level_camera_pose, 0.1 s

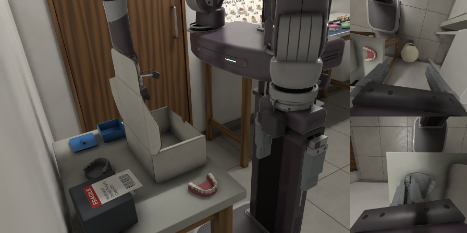R -157 466 927, 11 99 9, 63 0 -78, 14. L 167 324 410, 0 100 0, 46 0 -89, 94. Base. Camera 1346, -4 46 89, 100 8 0
R461616482511599509563500422014 L542581353500600500546500411094 B500500500

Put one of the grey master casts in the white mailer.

R461617482511599508563499422008 L542581353501600500546500411094
